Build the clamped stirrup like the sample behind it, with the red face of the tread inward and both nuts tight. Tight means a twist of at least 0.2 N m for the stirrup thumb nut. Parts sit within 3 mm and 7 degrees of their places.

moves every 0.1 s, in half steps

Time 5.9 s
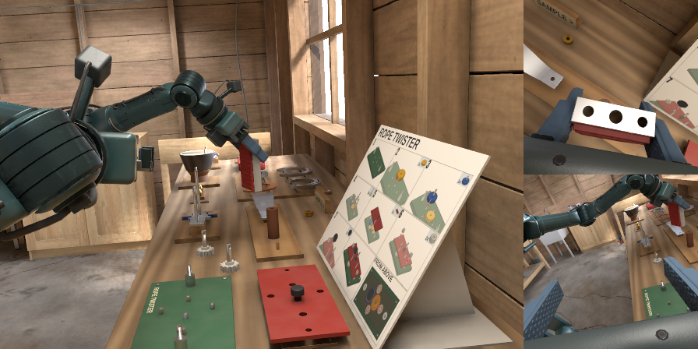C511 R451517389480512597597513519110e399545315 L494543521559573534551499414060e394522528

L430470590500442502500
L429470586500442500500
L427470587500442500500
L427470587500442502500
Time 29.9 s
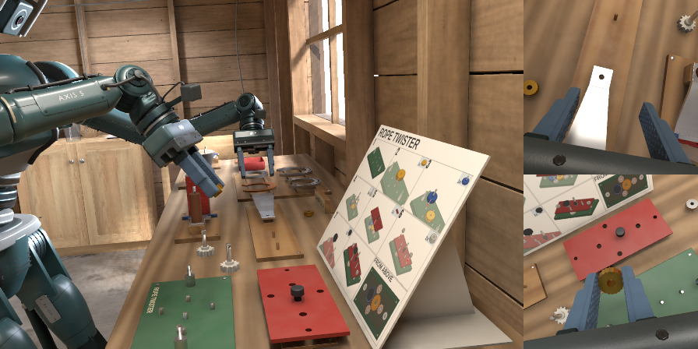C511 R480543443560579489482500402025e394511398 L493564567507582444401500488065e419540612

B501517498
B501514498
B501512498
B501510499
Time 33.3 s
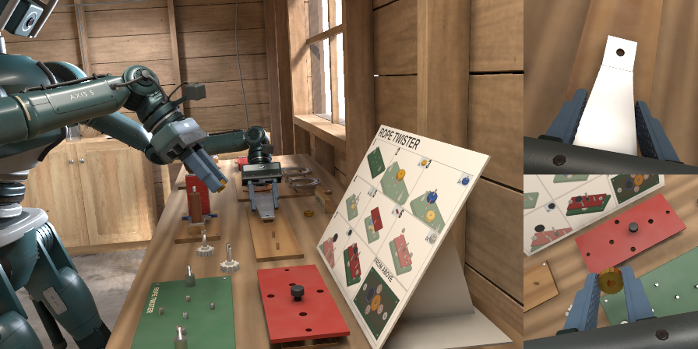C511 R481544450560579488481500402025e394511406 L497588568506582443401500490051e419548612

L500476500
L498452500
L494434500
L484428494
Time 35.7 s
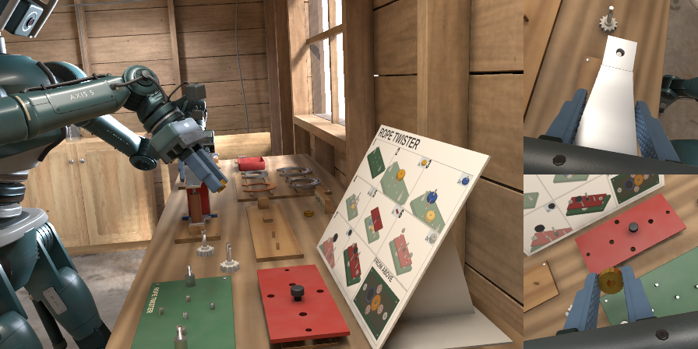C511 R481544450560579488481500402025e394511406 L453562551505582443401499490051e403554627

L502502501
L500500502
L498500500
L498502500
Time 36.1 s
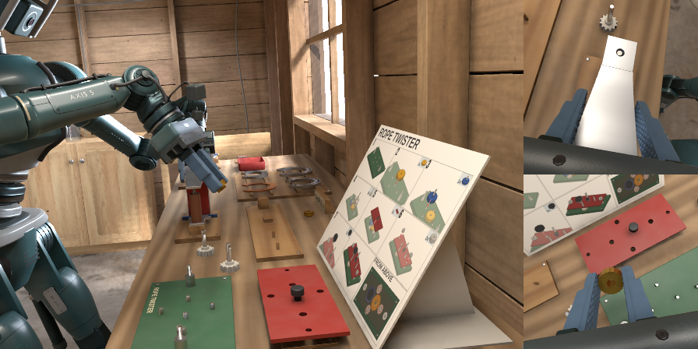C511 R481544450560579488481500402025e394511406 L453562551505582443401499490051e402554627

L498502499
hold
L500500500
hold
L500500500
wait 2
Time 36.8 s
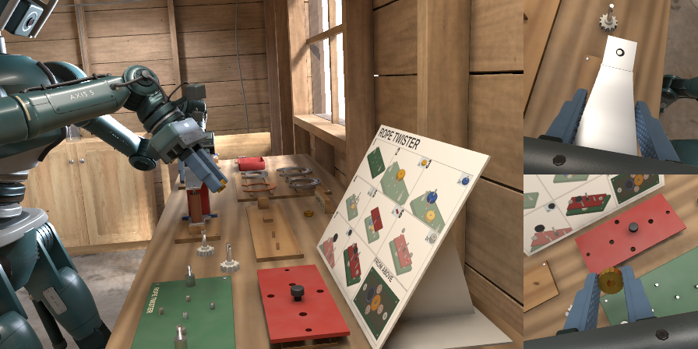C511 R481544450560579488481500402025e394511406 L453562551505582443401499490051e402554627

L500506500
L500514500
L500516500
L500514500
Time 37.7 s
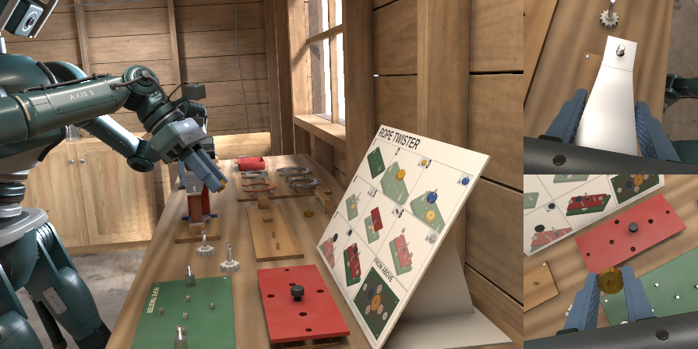C511 R481544450560579488481500402025e394511406 L453566551505582443400499490055e400555627

hold
hold
L500488502
L500466506
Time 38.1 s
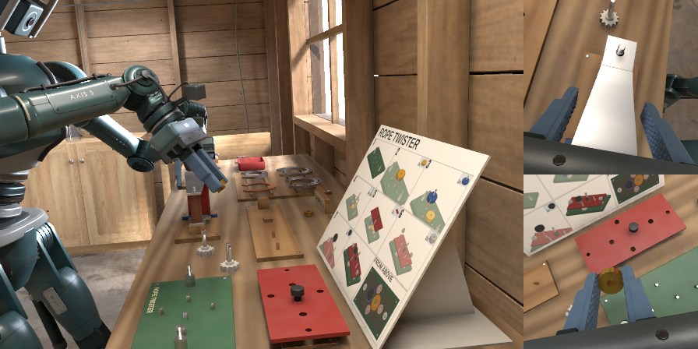C511 R481544450560579488481500402025e394511406 L453565551505582442400499490069e401555627

R495502514498496500500 L501444512500498500500
R488504536492490502500 L503428514
R481510563487484505500 L525434516498492500469
R473512587484476508500 L559452520498480500500
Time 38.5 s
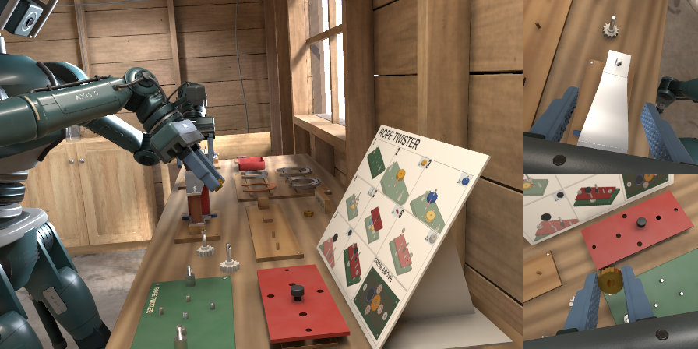C511 R478545458559580488488494401025e398512408 L456551554507581442401499487068e406550628

R466516603482472511500 L586480524496470499500
R463518606483470515500 L599514525493466498500
R461518609486468518500 L605538525493464498500
R463518608487468522500 L605544525495464497500
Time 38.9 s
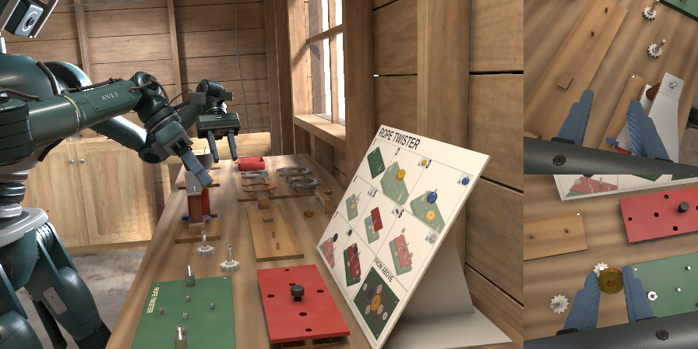C511 R471549482553584491512482402025e410512419 L477552559522579443407499463038e410549625

R461518607488468526500 L605542525497464495500
R459518607488468528500 L604542527497462495500
R458518610491466531500 L606546527495462495500
R459518607495466536500 L603548525495464495500
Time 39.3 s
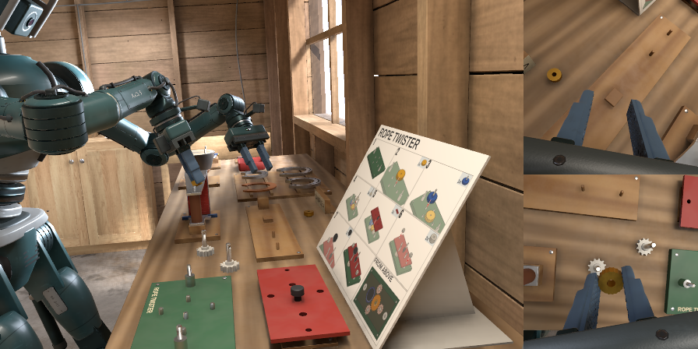C511 R462553506536593494540479411025e422512438 L500562565539576448421499439038e414550619

R457518606500466539500 L597554525497466495500
R458516601502466539500 L586560524499468494500
R462514588501470535500 L567558520499474496500
R473510565501480527500 L545548513499484496500
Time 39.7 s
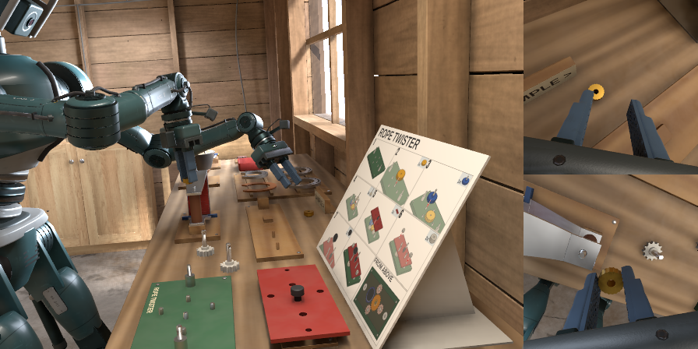C511 R453557528507600499566494425025e428513458 L518574570552574457437499423038e418550610

R483506537502488516500 L524532506501492498500
L509514502501496498500
R499500502
hold
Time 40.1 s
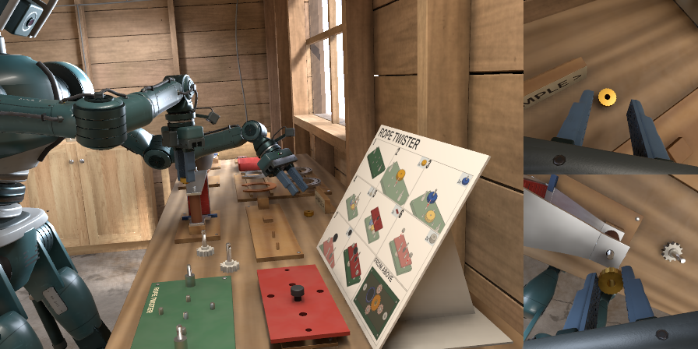C511 R451557533500600500570500429025e429514462 L522578571554573459440500420038e419550608

L500502500
R507502504
R519508512
R522512513
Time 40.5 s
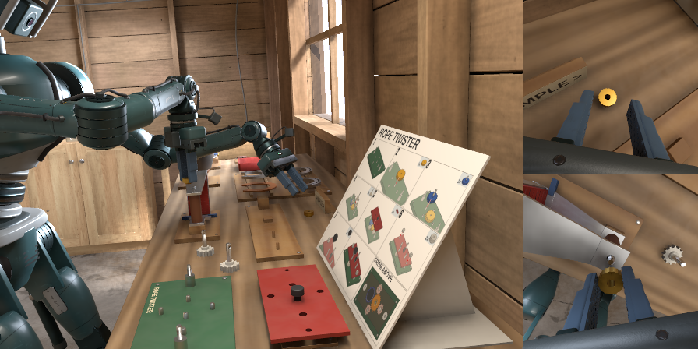C511 R453558534500600500570500428025e429514464 L522578571555573459440501420038e419550608

R515514509
R505512503
R500512500
R500508500
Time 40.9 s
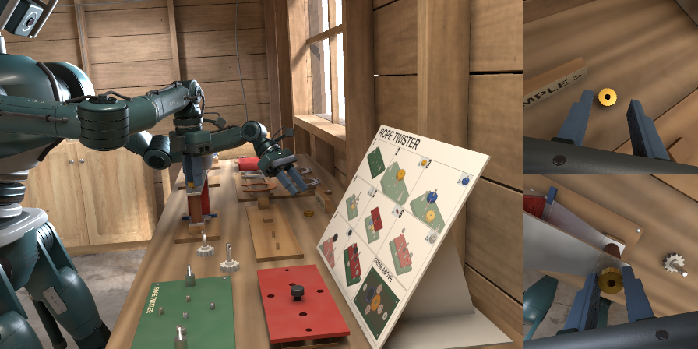C511 R455561535500600500570500428025e429516466 L522578571555573459440500420038e419550608

R500504500
hold
hold
R500502500
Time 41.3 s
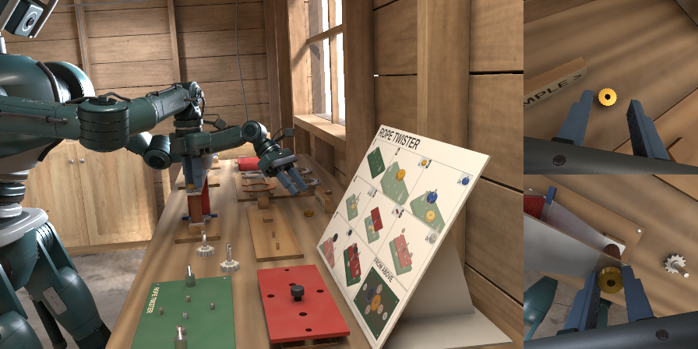C511 R455562535500600500570500428025e429516466 L522578571555573459440500420038e419550608

R500506500500508500500
R500504498500548500500
R500506498500590500500e500504498
R500506498500608502500
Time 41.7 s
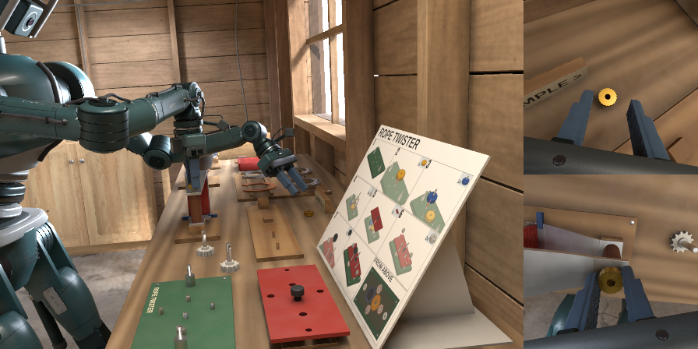C511 R455562535501600500531500405025e429516466 L522578571555573459440500420038e419550608

R500506498500614502500
R500506498498614500500
R500506498498614500500
R500504498500612500500
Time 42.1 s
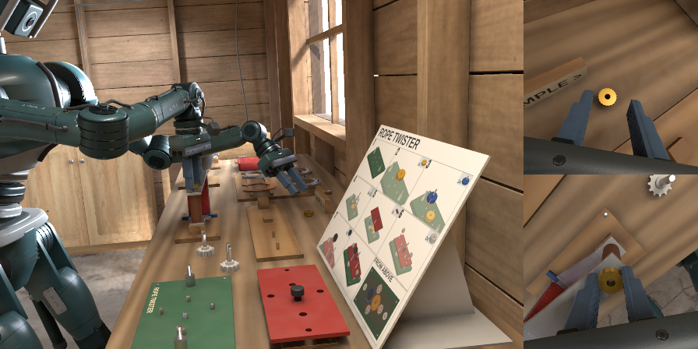C511 R455562535501600500448500414025e428519466 L521578571555573459440500420038e419550608

R500504498500612500500
R500504498500612502500
R500504500500614502500e500500500
R500504500498616500500e501490498
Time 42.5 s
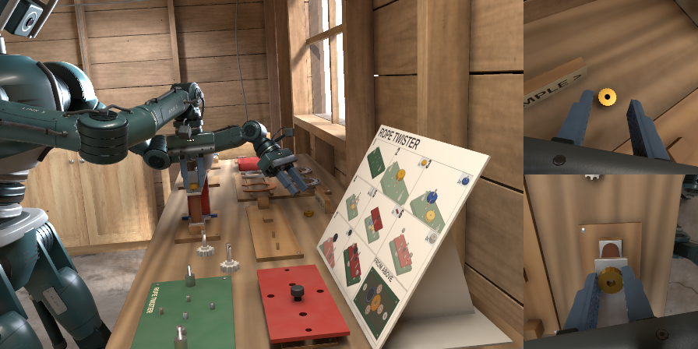C511 R455562535500600500402500482025e428522467 L522578570555573459440501420038e419550608

R500504500498614500500
R500504500498614500500e498506500
R500504500500614500500e501494498
R500504500500614500500
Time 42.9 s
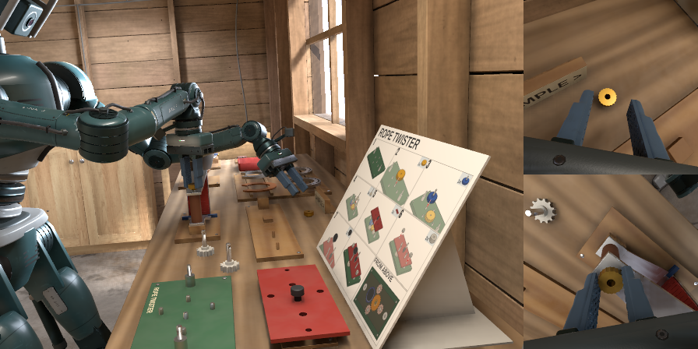C511 R455562535500600500423500563024e428521467 L522578571555573459440500420038e419550608

R500504500500612500500e498508500
R500504500500614502500e500502500
R500504500500614502500e501494498
R500504500500612500500
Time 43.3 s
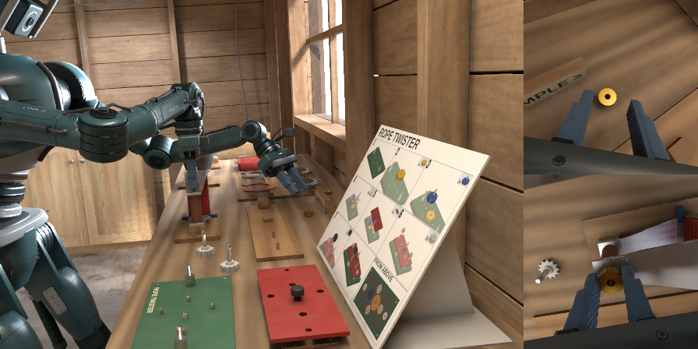C511 R454562535500600500498500600024e428521467 L522578571555573459440500420038e419550608

R500504500500612500500
R500504500500612500500e500500500
R500504500498612500500e501492498
R500504500498614500500
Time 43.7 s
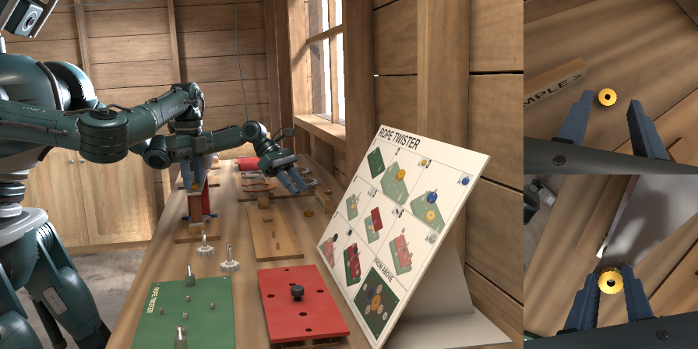C511 R455562535500600500574500568024e428521467 L522578571555573459440500420038e419550608

R500504500500606500500e497514503
R500504498500566500500
hold
hold
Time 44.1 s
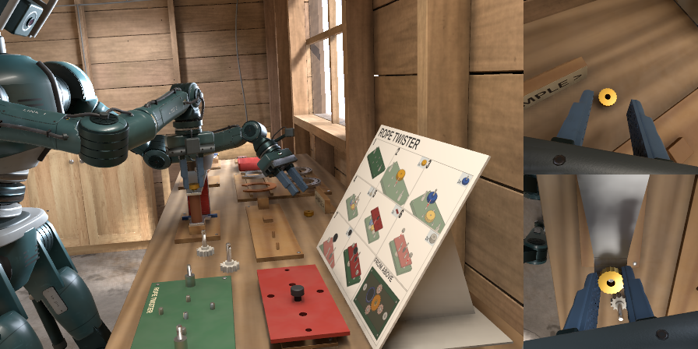C511 R455562535500600500594499534024e427523467 L522578571555573459440500420038e419550608

hold
R500500500500500500500
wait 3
R500500500500500500510
hold
hold
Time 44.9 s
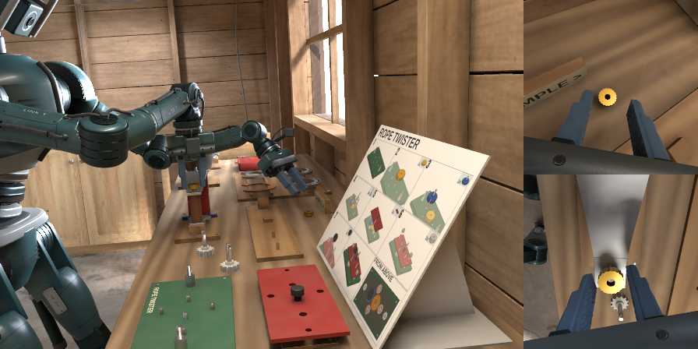C511 R455562535501600500594499534034e427523467 L522578571555573459440500420038e419550608

hold
R500500500500482500500
R500502500500436500500
R500502500500398500500
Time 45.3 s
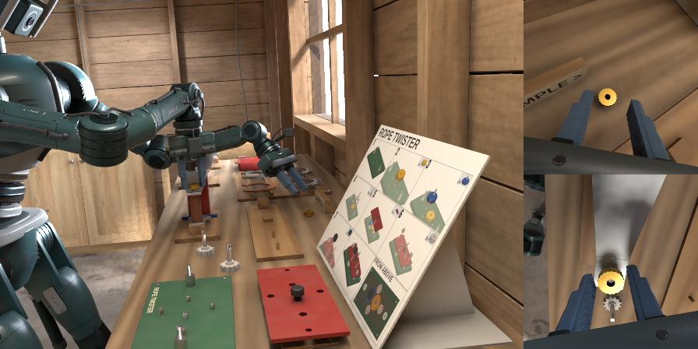C511 R455562536500600500585499553034e427522467 L522578571555573459440500420038e419550608

R502500500500386500500
R502498500500384500500
R500500500500384500500e505478497
R500500500500384500500
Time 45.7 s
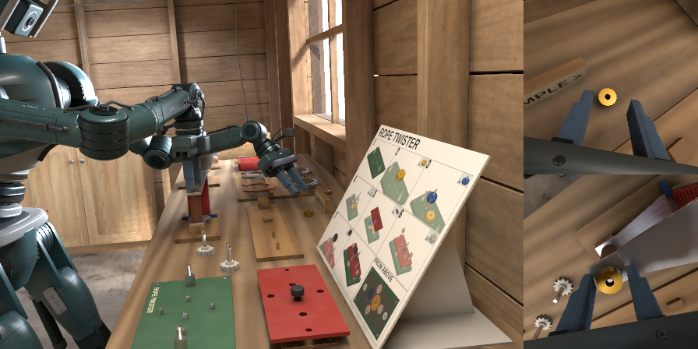C511 R455562535500600500512500599034e428519466 L522578571555573459440500420038e419550608

R500500500500384500500
R500500500500384500500
R500500500500384500500
R500500500500384500500
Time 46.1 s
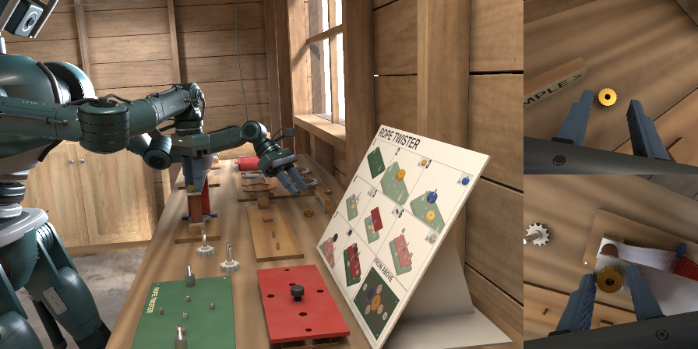C511 R455562536500600500431500572034e429516466 L522578571555573459440500420038e419550608

R500500500500384500500e501486498
R500500498500382500500
R500500498500384500500
R500500500500384500500
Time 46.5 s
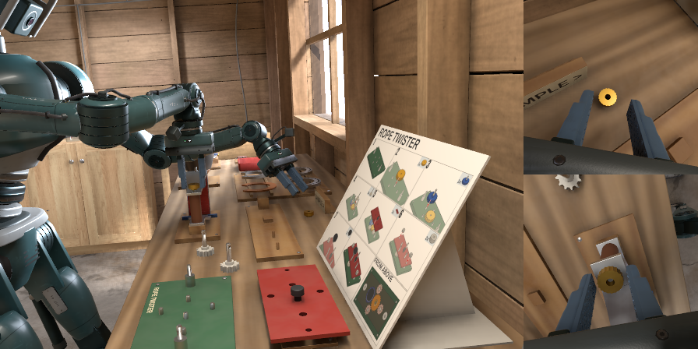C511 R455562535500600500400500492034e429514466 L522578571555573459440500420038e419550608

R502500500500382500500e501486498
R500500500500384500500
R500500500500384500500
R500500500500384500500
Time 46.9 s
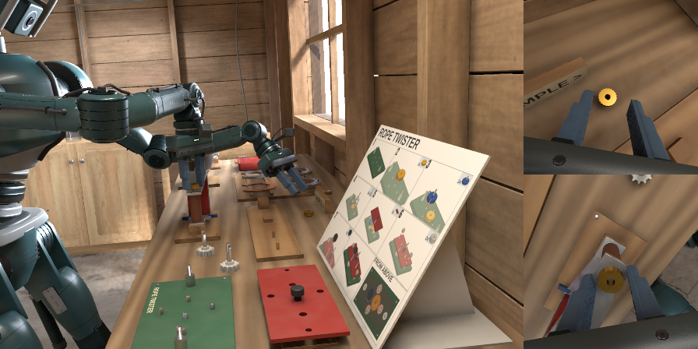C511 R455562535500600499444500417034e429512465 L522578571555573459440500420038e419550608

R500500500502384500500
R500500500502382500500
R500500500500384500500e502486501
R500500500500402500483
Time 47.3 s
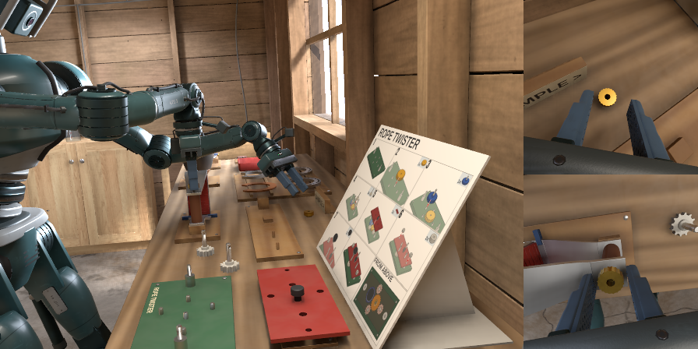C511 R455562535500600500529500404034e429510465 L522578570555573459440500420038e419550608

R500500502500448500500
R500500500500484500500
hold
R500500500500518500500
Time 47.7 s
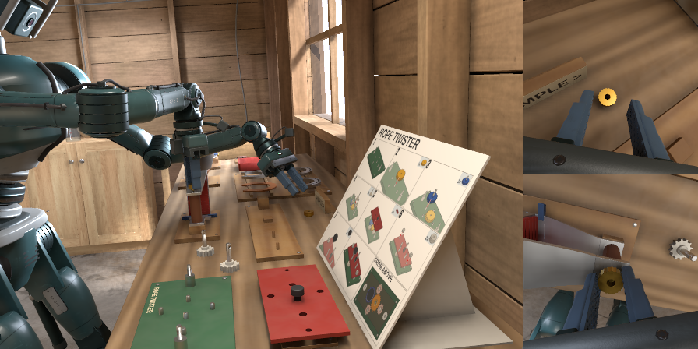C511 R455562535500600500551500414025e429510465 L522578571555573459440500420038e419550608

R500500500500566500492
R500500500500604500500
R500500500500616500500
R500500500500616500500e500500500
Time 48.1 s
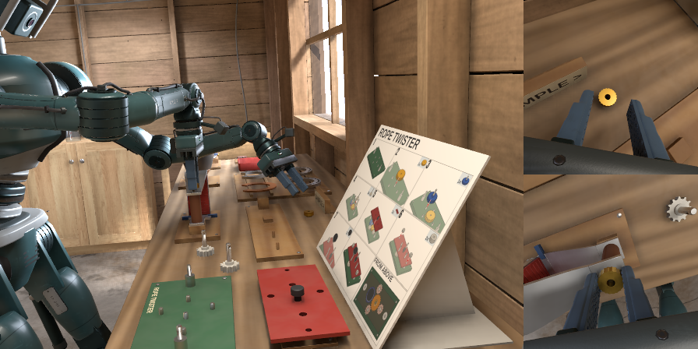C511 R455562535500600500487500401025e429512465 L522578571555573459440500420038e419550608

R500500502500616500500
R500500502500618500500
R500500502500618502500
R500500502500618502500
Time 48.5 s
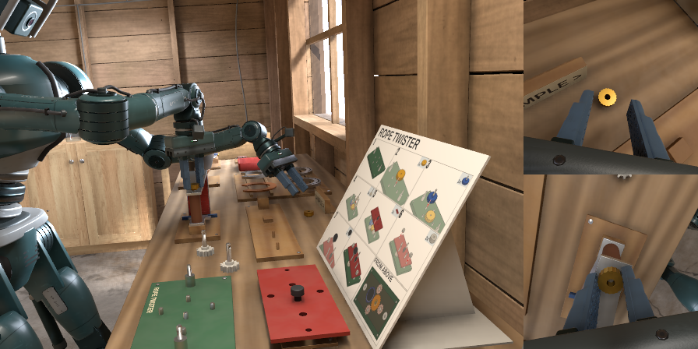C511 R455562535500600500414500449025e429513465 L522578570555573459440500420038e419550608

R500500502500616500500e499508502
R500500502500616500500
R500500502500616500500
R500500502500616500500e500504502
